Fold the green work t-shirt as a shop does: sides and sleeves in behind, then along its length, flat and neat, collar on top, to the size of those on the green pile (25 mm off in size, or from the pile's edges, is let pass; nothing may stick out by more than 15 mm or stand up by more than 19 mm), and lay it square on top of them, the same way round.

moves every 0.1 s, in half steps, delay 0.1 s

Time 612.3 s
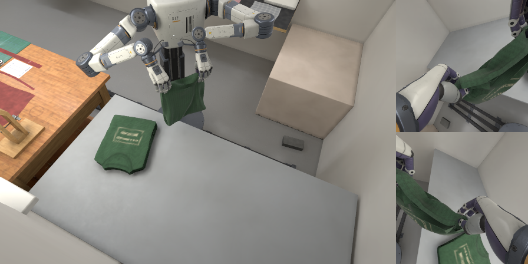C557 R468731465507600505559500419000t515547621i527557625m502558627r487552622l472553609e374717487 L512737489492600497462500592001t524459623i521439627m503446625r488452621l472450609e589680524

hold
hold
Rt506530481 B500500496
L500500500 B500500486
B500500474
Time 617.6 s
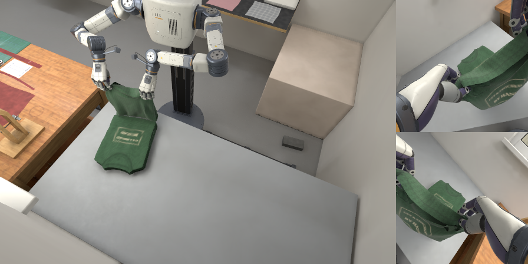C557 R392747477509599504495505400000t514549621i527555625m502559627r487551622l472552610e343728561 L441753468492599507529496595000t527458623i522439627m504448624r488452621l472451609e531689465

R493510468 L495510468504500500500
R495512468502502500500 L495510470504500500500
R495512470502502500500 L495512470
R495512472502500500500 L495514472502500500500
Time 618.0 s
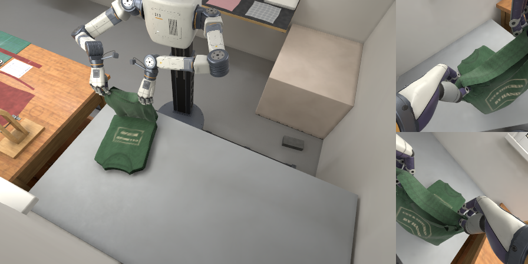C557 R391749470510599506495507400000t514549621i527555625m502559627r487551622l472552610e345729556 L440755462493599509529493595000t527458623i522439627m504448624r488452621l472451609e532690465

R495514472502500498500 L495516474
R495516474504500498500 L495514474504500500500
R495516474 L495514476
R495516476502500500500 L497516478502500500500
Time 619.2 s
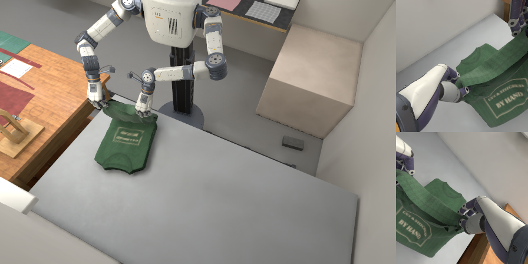C557 R388758457511599512495512401000t514549621i527555625m502559627r487551622l472552610e350731548 L437764449494599514529488595000t527458623i522439627m504448624r488452621l472451609e530695465

hold
L500498500
hold
hold
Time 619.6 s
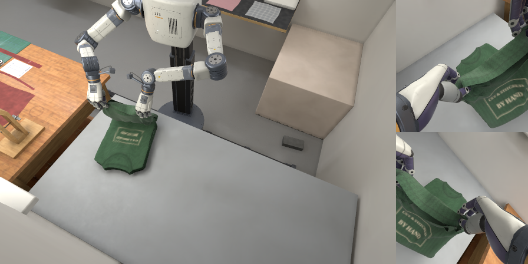C557 R388758457511599512495512401000t514549621i527555625m502559627r487551622l472552610e350731548 L438764449494599514529488595000t527458623i522439627m504448624r488452621l472451609e530695465

hold
hold
R500500500 L500502500
R498504494 L498506494
R496510486502502500500 L496510488502500498500
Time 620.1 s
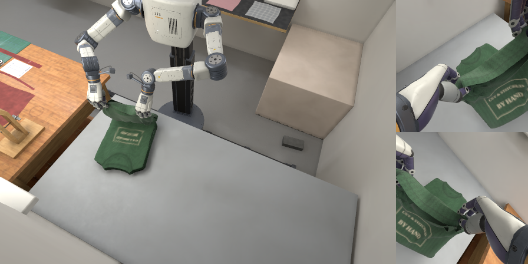C557 R388758457511599512495512401000t514549621i527555625m502559627r487551622l472552610e351731548 L437764449494599514529488595000t527458623i522439627m504448624r488452621l472451609e530695465

R495514480 L495514482
R497518478502500500500 L497518478504500500500
R497520476502500500500 L497520478504500500500
R495520474504500500500 L497520478
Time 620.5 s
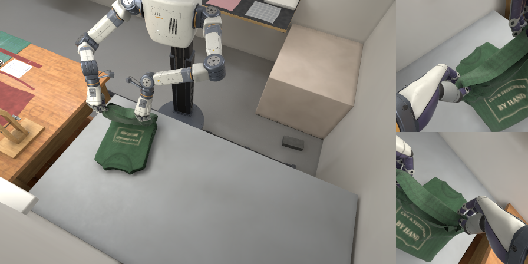C557 R387762452511598513494514401000t514549621i527555625m502559627r487551622l472552610e353732545 L437768445495598517529486595000t527458623i522439627m504448624r488452621l472451609e528697465

R495522472 L495522476502500500500
R495524472504500500500 L495524474504500500500
R495528472504500500500 L495524472504500500500
R495526470504500500500 L495524474504500500500
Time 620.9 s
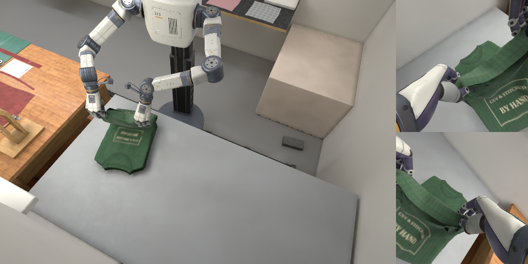C557 R386767447511598517495517402000t514549621i527555625m502559627r487551622l472552610e356733540 L436773440495598519529483594000t527458623i522439627m504448624r488452621l472451609e526700466

R495528470 L497524474504500500500
R495528470504500500500 L495526474504500500500
R495528472 L497526474504498500500
R495526472504500498500 L495524474504500500500e478508501
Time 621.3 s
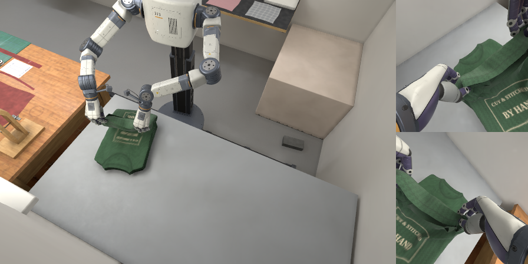C557 R385772441512597519495520402000t514549621i527555625m502559627r487551622l472552610e360733535 L435778434495597522529480594000t527458623i522439627m504448624r488452621l472451609e523704466

R495528474 L495524476504500500500
R495526476502500500500 L497522478
R495524478502500500500 L497522482502500500500
R497520480504500500500 L498518484502500500500
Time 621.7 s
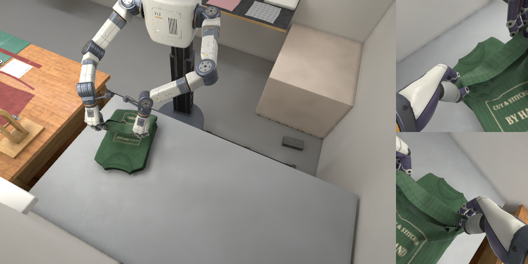C557 R384778436513597521495522403000t514549621i527555625m502559627r487551622l472552610e364733530 L434783430496597525529478593000t527458623i522439627m504448624r488452621l472451609e519706467

R497520482 L498516486502500500500
R498516484 L498514488502500500500
R498510492 L500510492
hold
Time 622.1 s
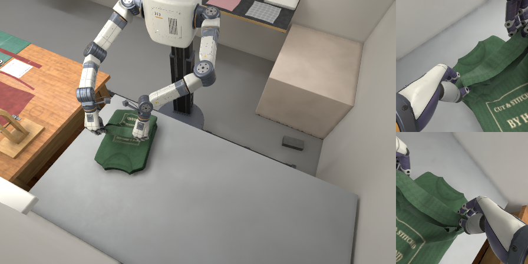C557 R384781433513597523495524403000t514549621i527555625m502559627r487551622l472552610e367733527 L434786428496596526529476593000t527458623i522439627m504448624r488452621l472451609e517708467

R500500500 L500498500
hold
hold
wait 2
L502500498
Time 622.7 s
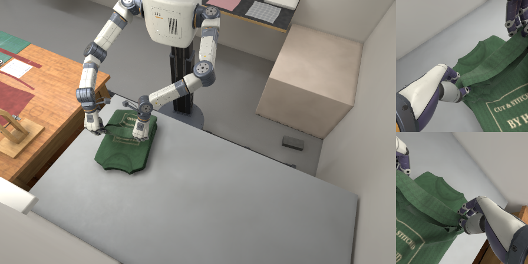C557 R384781433513597523495523403000t514549621i527555625m502559627r487551622l472552610e367733527 L434786428496596526529476593000t527458623i522439627m504448624r488452621l472451609e517708467

R502498498
hold
hold
hold
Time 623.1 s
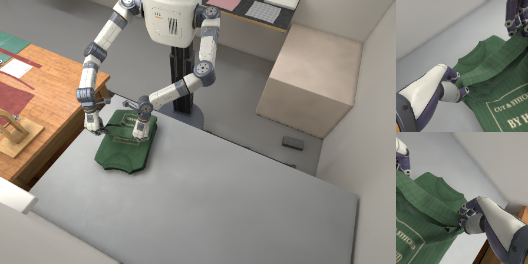C557 R384781433513597523495523403000t514549621i527555625m502559627r487551622l472552610e367733527 L434786427496596526529476593000t527458623i522439627m504448624r488452621l472451609e517708467

hold
L500498500
Re498502498 Le500500498
Re496506498 L500498500e502504498
Re494510498 Le502508498
R500498500e494514498 L500498500e504510498
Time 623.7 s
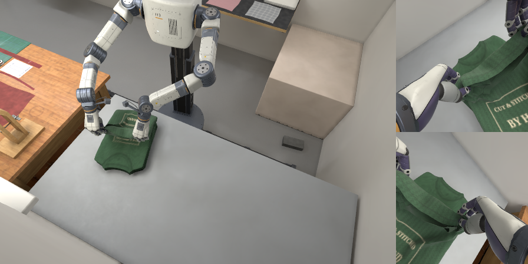C557 R384781433513597523495523403000t514549621i527555625m502559627r487551622l472552610e367734527 L434785427496596526529476593000t527458623i522439627m504448624r488452621l472451609e518709467

Re494518496 Le504512496
Re494520496 Le504514496
Re494522496 Le504516496
Re494522494 Le506518496
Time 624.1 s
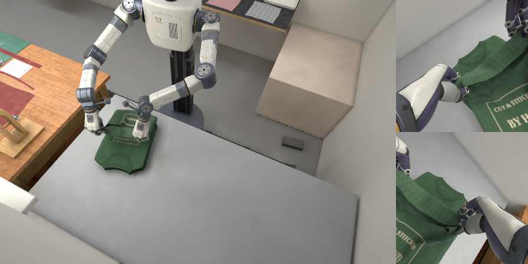C557 R384781433513597522495523403000t514549621i527555625m502559627r487551622l472552610e365738526 L434785427496597526529476593000t527458623i522439627m504448624r488452621l472451609e519711466

R498500500502500500500e494526494 Le506520496
Re496526494 Le506520498
R500498500e496526494 Le504520498
Re494524494 Le504520498
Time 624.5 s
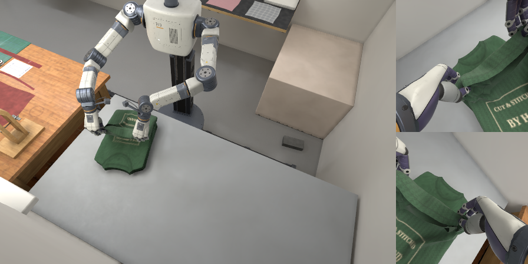C557 R384781433513596523495524403000t514549621i527555625m502559627r487551622l472552610e364743525 L434785427496597526529476593000t527458623i522439627m504448624r488452621l472451609e520715466

Re494526494 Le504522498
Re496528492 Le504522498
Re498528492 Le502524498
Re498526492 Le502524500
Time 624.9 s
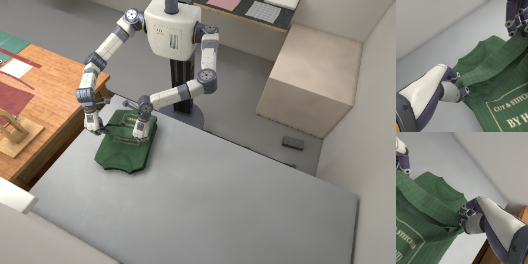C557 R383781433513596523495524403000t514549621i527555625m502559627r487551622l472552610e363749524 L434785427496597526529476593000t527458623i522439627m504448624r488452621l472451609e521720465

Re498526492 Le502524500
Re498524492 Le502522500
Re498522492 Le500520500
R500500500e500518494 Le500518500
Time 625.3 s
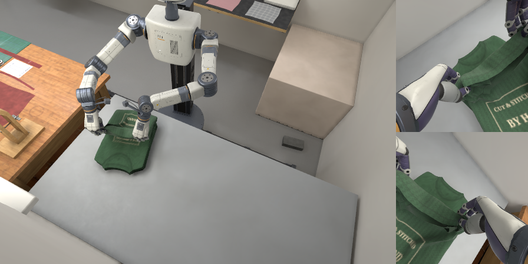C557 R384781433513596523495524403000t514549621i527555625m502559627r487551622l472552610e363754522 L434785427496597526529476593000t527458623i522439627m504448624r488452621l472451609e522725465

Re500516496 L500500500e500516500
Re500512496 L500502500e500512500
Re500512496 Le498510500
hold
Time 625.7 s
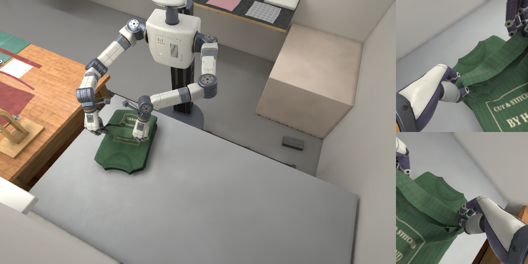C557 R384781433513596523495524403000t514549621i527555625m502559627r487551622l472552610e363757521 L434785427496597526529476593000t527458623i522439627m504448624r488452621l472451609e522727465

R500502500
hold
hold
hold
hold
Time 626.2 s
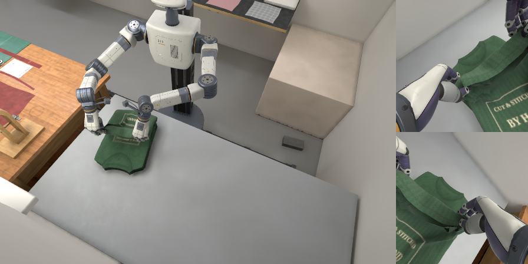C557 R384781433513596523495524403000t514549621i527555625m502559627r487551622l472552610e363757521 L434785427496596526529476593000t527458623i522439627m504448624r488452621l472451609e522727465

R500506496 L500506496502498500500
R498510490 L500508494
R498512486502502498500 L498510490
R498512484 L498510486502500500500
R498514484502500500500 L498512486
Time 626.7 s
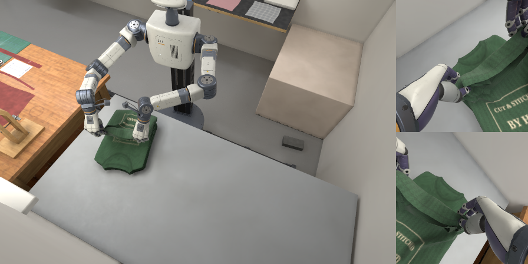C557 R383783431514596524495525403000t514549621i527555625m502559627r487551622l472552610e365757519 L434787426496596527528475593000t527458623i522440627m504448624r488452621l472451609e521729465

R497516482 L498512486502500500500
R497516482502500500500 L498514484502500498500
R495518480 L498514484
R495520480502500500500 L498516484504500500500
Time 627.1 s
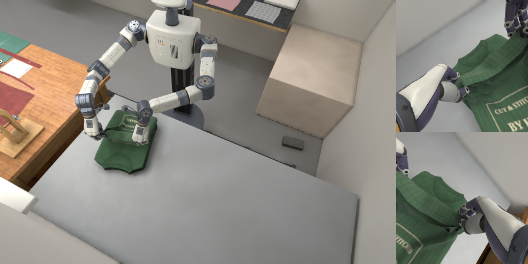C557 R383786427514596525495526404000t514549621i527555625m502559627r487551622l472552610e368756517 L433790423497596529528473592000t527458623i522440627m504448624r488452621l472451609e518731466

R497522480504500500500 L498516484
R497522480504500500500 L498516484504500500500
R497520480504500500500 L498516484
R495520482 L498516486504500500500
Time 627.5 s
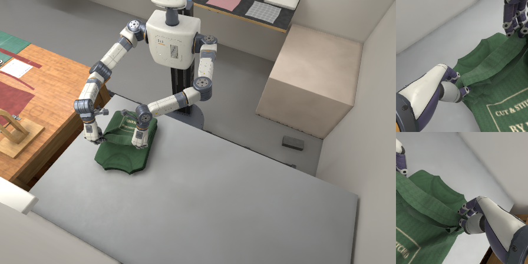C557 R382790423514595528495529404000t514549621i527555625m502559627r487551622l472552610e372754513 L433793420497595531528471591000t527458623i522440627m504448624r488452621l472451609e515733466

R498522484502500500500 L498516486
R498522484504500500500 L498516488504500500500
R498520484 L498516488
R498518486502500500500 L498514490502500498500
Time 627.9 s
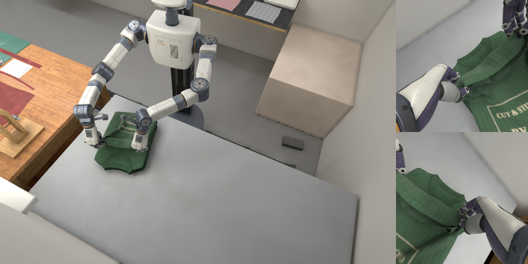C557 R381795420514594531495531405000t514549621i527555625m502559627r487551622l472552610e377752509 L432796417497594534528468590000t527458623i522440627m504448624r488452621l472451609e511736466

R498520490502500500500 L500514490502498498500
R498516490502500500500 L498512492504498500500
R498514490502502500500 L498510494
R500508494502500500500 L500506496
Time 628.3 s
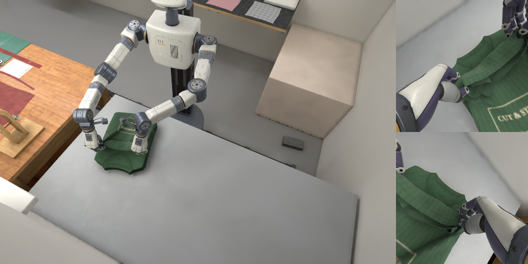C557 R381798418515594532495533406000t514549621i527555625m502559627r487551622l472552610e382750506 L432799416497593536528466590000t527458623i522440627m504448624r488452621l472451609e508738467

hold
hold
R500500500
hold
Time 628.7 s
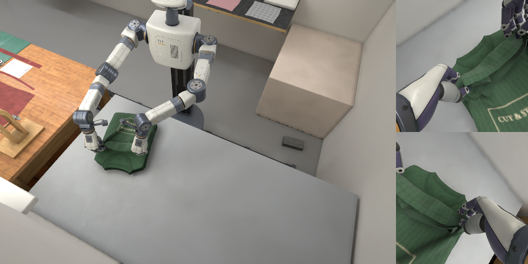C557 R381799417515593533496534406000t514549621i527555625m502559627r487551622l472552610e383749506 L432799415497593536528466590000t527458623i522440627m504448624r488452621l472451609e508738467

hold
Rt506529482i493483492m503484492l500501500 L500500498500502500500t494465480i497529487l500499500
Rt504514492i494492496m502495496r499509502l498509502 Lt492480490i498517493m500498499r499490502l497491503
R500500500498500500500t501481503i494514501m501513499r499524502l498521503 L498500500496502500500t489511501i499491499m500483501r499474503l497476503
R500500498494500500500t500458504i495529502m500526499r499533500l501530500 L498500500494500500500t488534502i499479499m500465501r498464501l500463499
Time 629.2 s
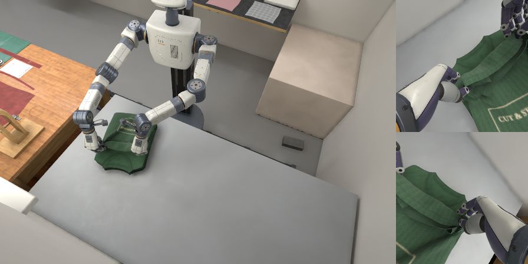C557 R381799417515593532495533406000t514549621i527556625m503561627r487556623l471557611e382750506 L432799415498593536528466590001t526458623i521439627m504446625r487447623l470446611e509738467

R500500498492500502500t502453504i498530501m501524499r501525499l501526498 L500500498492500502500t489540501i501472498m500468500r500469498l501472498
R500500498492500502500i497523499m501518499l501516497 L500500496492500502500t495534499i501474498m500478500r501482497
R500500496490500502500t500488499i498510499m500509499r501508499l501510497 L498500496490500502500t499513499i500489499r502492498l502492498
R502500496488500500500t500499499 L498500498488500502500t500501500i500498500m500498500
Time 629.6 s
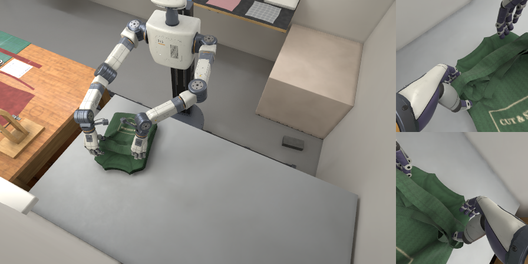C557 R381799417513595527495528404069t515503625i522588626m504587626r487585623l471587610e379753509 L432799414497595530529472591073t514498624i521409625m504411625r487412622l470413610e511738467

R500500496488500502500 L498500496488500502500
R500500496488500502500 L500498496488500502500i500502500
R500500496486500502500 L498498496486500502500
R500498498484500502500 L500498498486500502500
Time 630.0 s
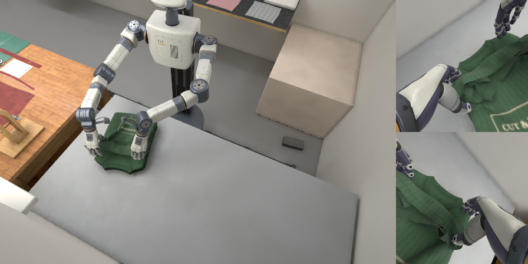C557 R381799415512597519495520402070t515504624i521590626m504590625r487589622l473587610e375758512 L431799413495597522529480594071t515496625i521410625m504411625r488410621l472409609e514737466

R500498498484500502500 L498496498484500502500
R500498498486500502500 L498496498484500502500
R500498498486500502500 L498498498484500502500
R500496496484500502500 L500498498486500502500e510492498
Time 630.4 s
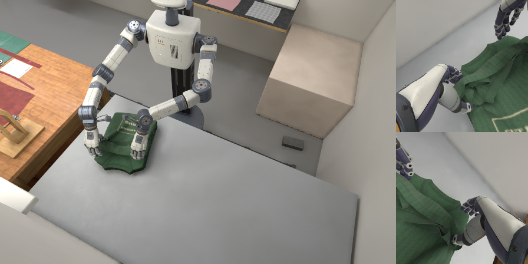C557 R381799415510599508494509401070t515504624i521590626m504590625r487590622l473587610e371762516 L431799413494599511530491595070t515496625i521411625m504411625r488410621l472409609e516736466

R500496496484500502500e481516519 L500496496486500502500
R500496498486500500500 L498496496486500502500
R502494498486500500500 L498494498486500502500
R502498498486500502500 L498496500486500502500
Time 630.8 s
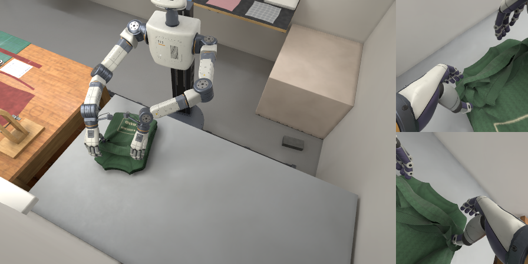C557 R381798413509600498494498400070t515504624i521590626m504590625r487590622l473587610e368765520 L430798411492600501529502596070t515496625i521411625m504411625r488410621l472409609e518735465

R500496496486500502500 L500496498486500502500
R500496496488500502500 L498496496488500502500
R500496498490500502500 L500496496490500502500
R500496496490500502500 L498496496492500502500
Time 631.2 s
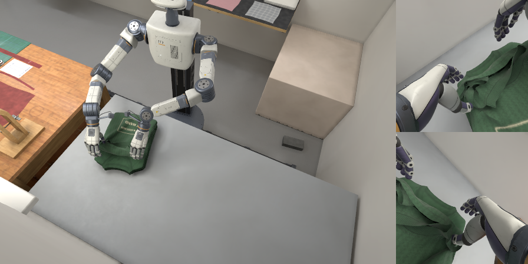C557 R381797413507599489495489401070t515504624i521590626m504590625r487590622l473587610e366767523 L430797411490599492529511595070t515496625i521411625m504411625r488410621l472409609e520735465

R500496496492500500500 L500498496492500502500
R502498496494500500500 L498498496494500500500
R500498494496500500500 L498498496496500500500
R500500494 L498498496
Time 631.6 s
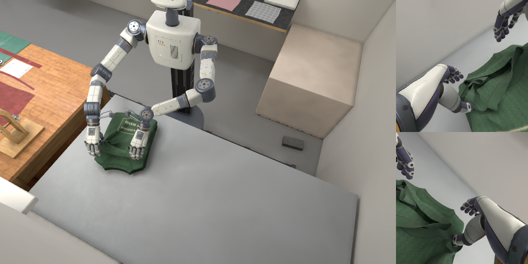C557 R381796412506598483495484401070t515504624i521590626m504590625r487590622l473587610e366768523 L430796410489599487529516594070t515496625i521411625m504411625r488410621l472409609e520735465

R500498496498500500500 L498498496498500500500
hold
L500500500
hold
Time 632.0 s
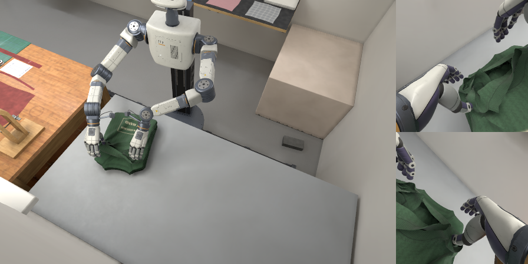C557 R381796411506598482495483402070t515504624i521590626m504590625r487590622l473587610e366768523 L429796409489598486529517594070t515496625i521411625m504411625r488410621l472409609e519735465

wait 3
R500502500
R498504498 L500500496498500502500
R498508494498500502500 L500502492
R498508490 L500502488496500502500
